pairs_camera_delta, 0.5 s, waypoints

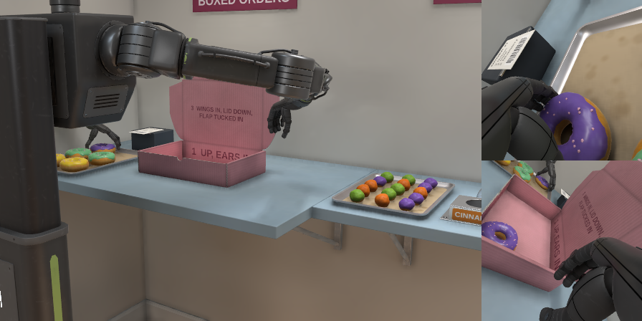R 108 -82 1540, -10 93 35, -61 -34 72, 34, tips 13 16 104, 18 63 106, 3 63 105, -11 63 102, -23 65 92. L -502 -41 1970, 0 98 22, -94 8 -35, 81, tips 13 17 100, 18 -96 100, 4 -96 102, -11 -97 99, -24 -93 82. Base. Camera 1262, 0 -98 -22

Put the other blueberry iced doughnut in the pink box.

R: position x=+1 y=+0 z=+0 grip=+1 thumb thumb_x=+0 thumb_y=-1 thumb_z=+0 index index_x=-1 index_y=+1 index_z=+0 middle middle_x=+0 middle_y=+0 middle_z=+0 ring ring_x=+0 ring_y=-1 ring_z=+0 little little_x=+0 little_y=+0 little_z=+0 | L: position x=+0 y=+3 z=+1 rotation rx=+0.1 ry=-0.1 rz=+0.1 thumb thumb_x=+0 thumb_y=-1 thumb_z=+0 index index_x=+0 index_y=+0 index_z=+0 middle middle_x=+0 middle_y=+1 middle_z=+0 ring ring_x=+0 ring_y=+2 ring_z=+1 little little_x=+0 little_y=+3 little_z=+2 | base forward=+0 left=+0 turn_left=+0.0
